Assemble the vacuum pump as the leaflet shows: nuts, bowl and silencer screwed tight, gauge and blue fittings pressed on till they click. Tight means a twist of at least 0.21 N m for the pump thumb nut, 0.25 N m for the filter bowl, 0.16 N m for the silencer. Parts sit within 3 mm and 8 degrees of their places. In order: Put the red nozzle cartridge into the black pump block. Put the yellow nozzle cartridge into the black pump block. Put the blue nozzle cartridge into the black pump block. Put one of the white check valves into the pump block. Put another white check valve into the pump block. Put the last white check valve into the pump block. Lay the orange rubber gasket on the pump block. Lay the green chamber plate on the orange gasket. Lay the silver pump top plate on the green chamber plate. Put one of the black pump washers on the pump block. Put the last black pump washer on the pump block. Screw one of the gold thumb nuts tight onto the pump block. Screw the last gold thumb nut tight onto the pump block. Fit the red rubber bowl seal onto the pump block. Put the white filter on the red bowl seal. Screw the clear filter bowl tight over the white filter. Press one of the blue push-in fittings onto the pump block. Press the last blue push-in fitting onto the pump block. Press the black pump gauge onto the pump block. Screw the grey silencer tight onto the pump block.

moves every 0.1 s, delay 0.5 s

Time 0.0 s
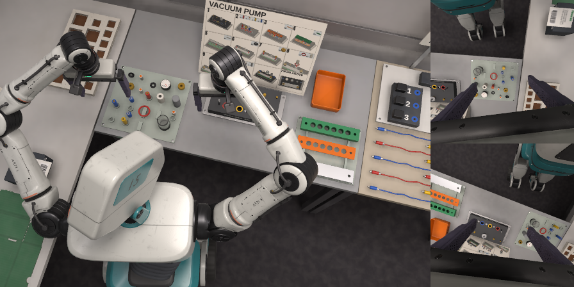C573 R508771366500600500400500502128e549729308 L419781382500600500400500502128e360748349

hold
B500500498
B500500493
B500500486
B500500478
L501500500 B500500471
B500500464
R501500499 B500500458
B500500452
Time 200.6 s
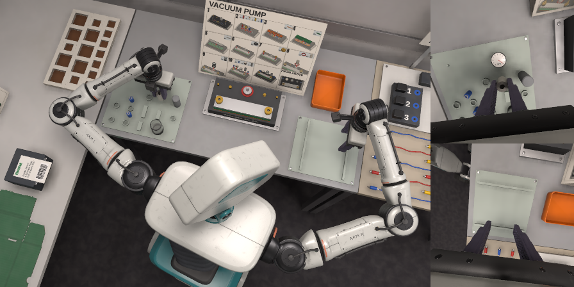C573 R611826358500600500524500597056e627777287 L451842409500600500596500472026e387789369

L552494504
L551495504
L551496503e543487515
L551495503e543483511
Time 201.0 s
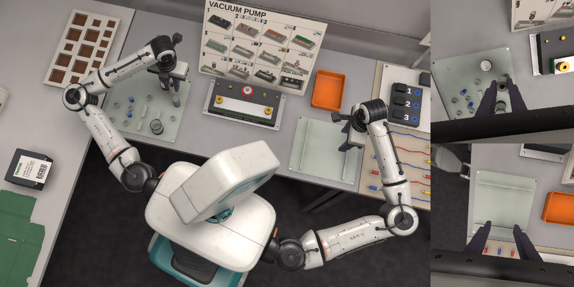C573 R611826358500600500524500597056e627777287 L466828410500600500596500472026e398784379

L552494504e544486508
L552495504e547490506
L551496504
L550497503
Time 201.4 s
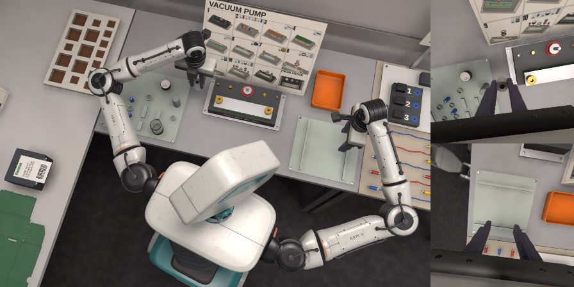C573 R611826358500600500524500597056e627777287 L489826411499600499596501472026e418780390

L547502503
L541509503
L526516503
L510519502
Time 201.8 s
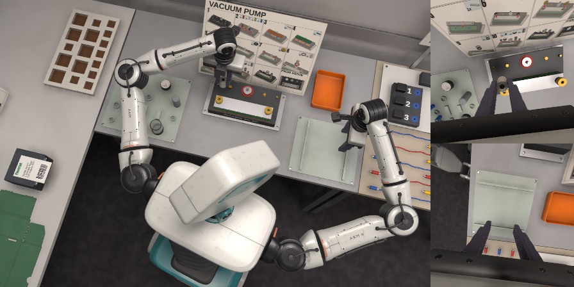C573 R611826358500600500524500597056e627777287 L512823412499600499596501472026e439774394

L502513501
hold
L500500500
hold
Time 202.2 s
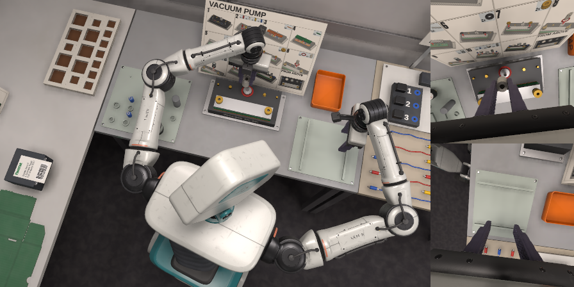C573 R611827358500600500524500597056e627777287 L531825413499600499596501472026e459774393

hold
hold
L500505500
L500511500
L499511500e499502501
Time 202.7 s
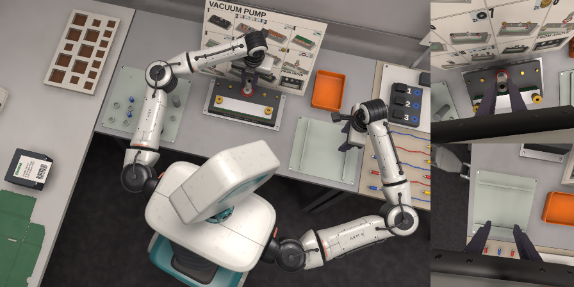C573 R611826358500600500524500597056e627777287 L532830414500600500596500472026e461776393

L499508500
L500508500
L500511500
L500512500
L500510500
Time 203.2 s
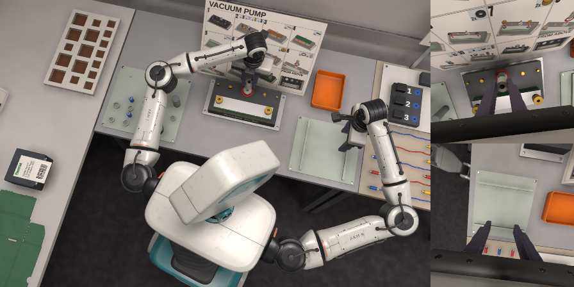C573 R611826358500600500524500597056e627777287 L532832414500600500596500472026e461778394

L500506500
hold
hold
L500501500500500500510
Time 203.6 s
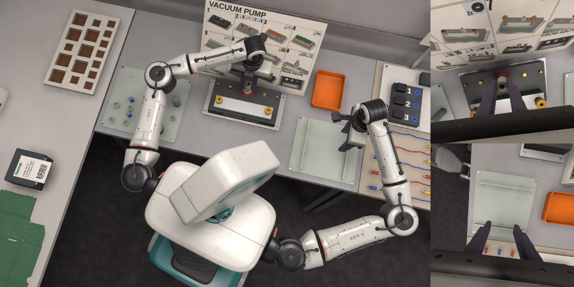C573 R611826358500600500524500597056e627777287 L532836414500600500596500472026e460779394

L500501500500500500509
hold
hold
hold
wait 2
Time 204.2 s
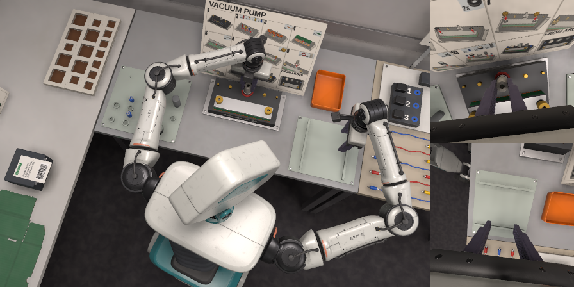C573 R611826358500600500524500597056e627777287 L532839414500600500596500472026e460780394

hold
L498487499500498500523
L493475497500495500500
L479475491500491500500
L464483485500487500500e461489502
L456491482500485500500e453494501
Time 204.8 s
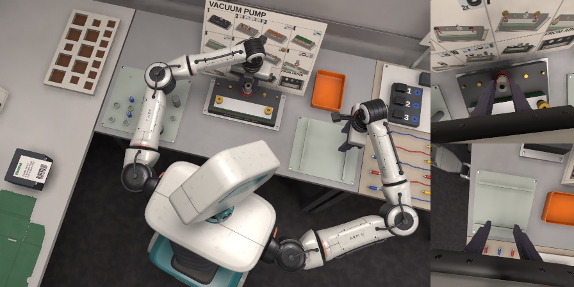C573 R611826358500600500524500597056e627777287 L532839414500600500596500472035e460780394

L453497480499484500500e452501499
L452502480499484501500e452503496
L452503480499485501500
L452502480499485501500
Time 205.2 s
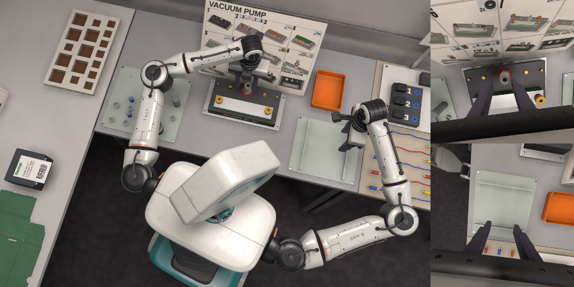C573 R611827358500600500524500597056e627777287 L528831412500600500598500480056e456777394

L452502479499485501500
L452503479499485501500
L452503480499485500500
L453502480499485500500
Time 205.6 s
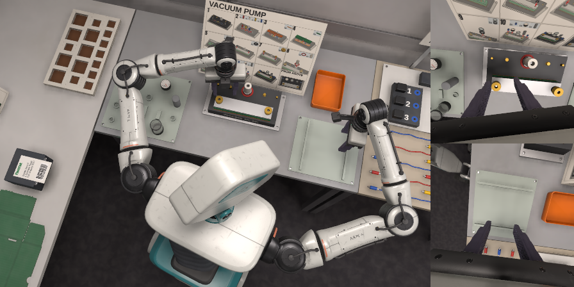C573 R611827358500600500524500597056e627777287 L508829404501600501600499503058e434776394

L453502480499484501500
L452503479499484501500
L453504480499485501500
L456506481499486501500
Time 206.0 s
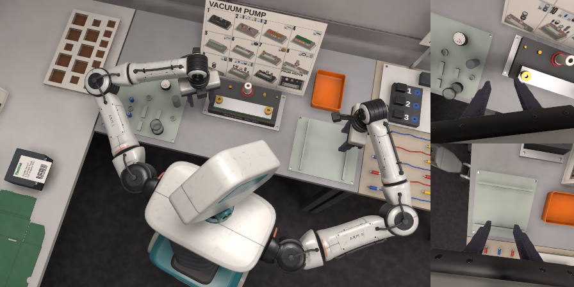C573 R611827358500600500524500597056e627777287 L487830395500600501597500526058e413779388

L461510483499487501500
L472514488499490501500
L484516494499493500500
L494510497
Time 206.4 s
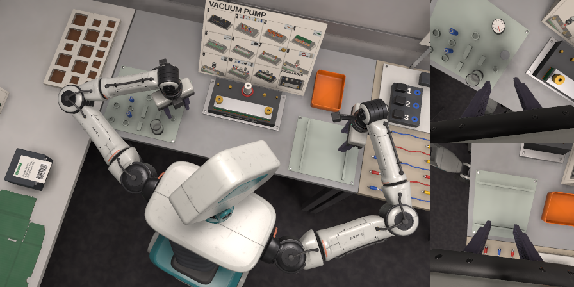C573 R611827358500600500524500597056e627777287 L466831386501600501588499548058e394783375

L498503499
hold
hold
L500511500
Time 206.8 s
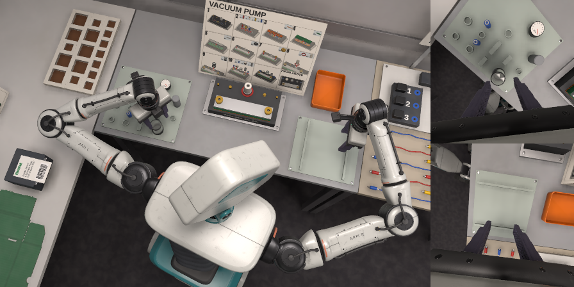C573 R611826358500600500524500597056e627777287 L450835379500600501577499564058e380787359

L499522500
L499523501
L500519500
L500511500
hold
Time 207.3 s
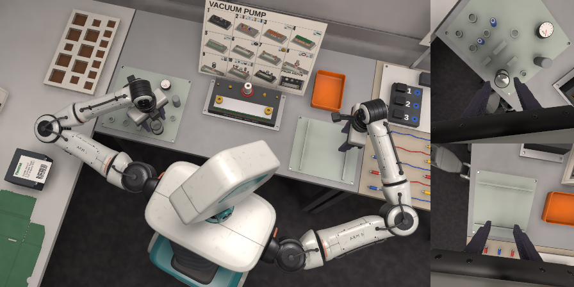C573 R611826358500600500524500597056e627777287 L448838379500600500575500566058e378788356

hold
L500499500500499500460
L500500500500500500460
L500500500500500500460
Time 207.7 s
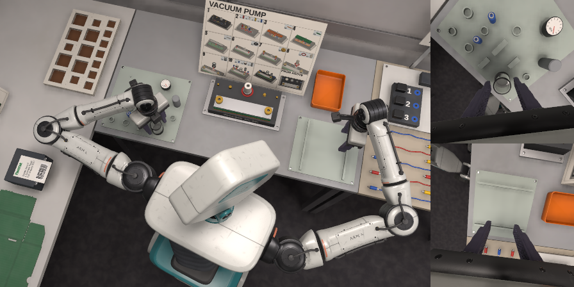C573 R611826358500600500524500597056e627777287 L448847379500600500575500566058e377789354

L500500500500500500460
L500500500500500500490
L500500500500500500490
L500500500500500500490
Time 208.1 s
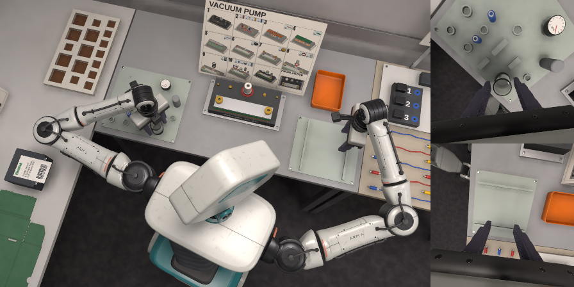C573 R611826358500600500524500597056e627777287 L448848379500600500575500566058e377789354

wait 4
L501487500500498500500
L502473501500496500500
L507463503500492500500
L515459506499488501500
L526464511499487501500e527483537
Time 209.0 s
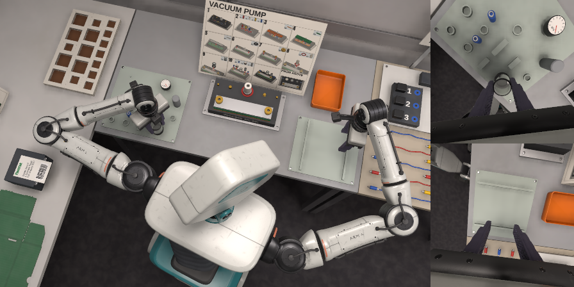C573 R611826358500600500524500597056e627777287 L448848379500600500575500566040e377789354

L536472515500487500500
L542481518500486500500
L545490518500486500500
L546494519501486500500
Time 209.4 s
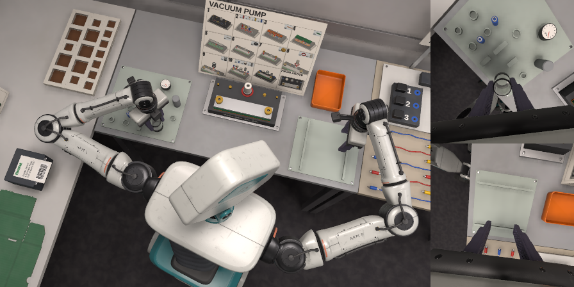C573 R611826358500600500524500597056e627777287 L449838379501600501570499571040e379788357

L546495519501486499500
L546496519500487499500
L546496520501487499500
L546495520501486499500
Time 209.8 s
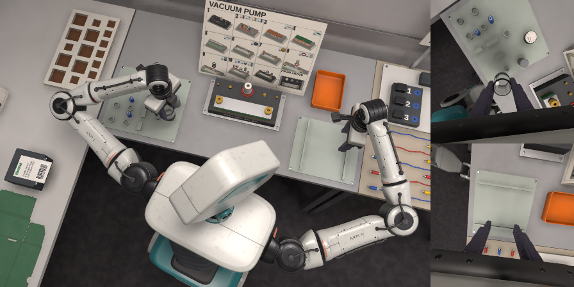C573 R611826358500600500524500597056e627777287 L463825385499600499554501584040e393780374

L546495520501486499500e543488511
L546496520501487499500
L546495520501487499500
L546495519501486499500
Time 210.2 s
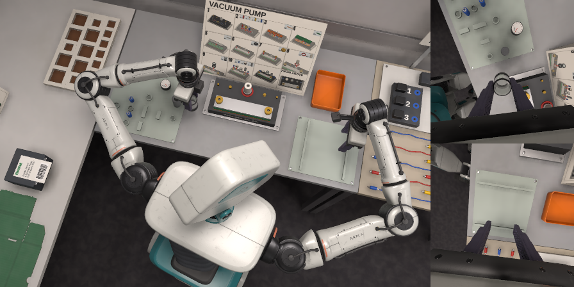C573 R611826358500600500524500597056e627777287 L484822394499600499535501594040e412775387

L546496520501486499500
L543500519501488499500
L538504517501489500500
L526510512501491500500
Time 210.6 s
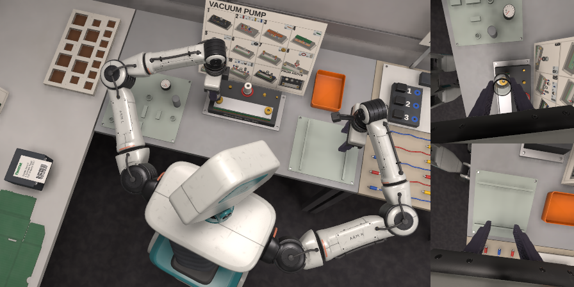C573 R611827358500600500524500597056e627777287 L504820402499600499515501599040e432770392

L515514507501494499500
L506509505e502501500
hold
L500500500
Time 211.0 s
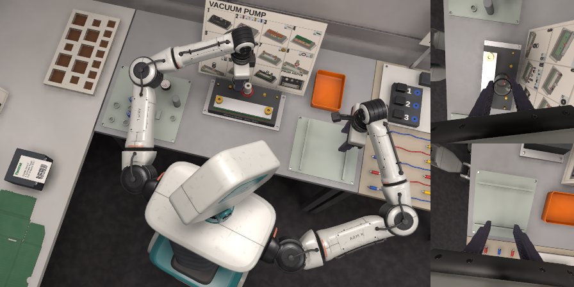C573 R611826358500600500524500597056e627777287 L524819410499600499495501600040e453768392

hold
hold
L499505500
L499510500
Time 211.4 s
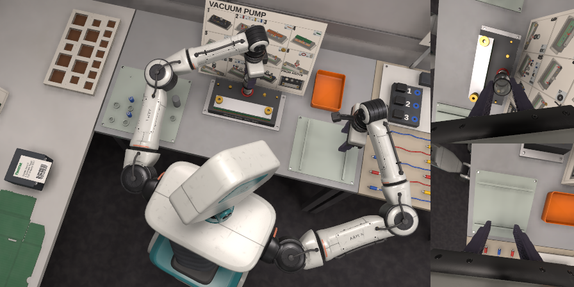C573 R611826358500600500524500597056e627777287 L532823414500600499485501599040e462770392

L500510501
L500508500
L500510500
L500513500
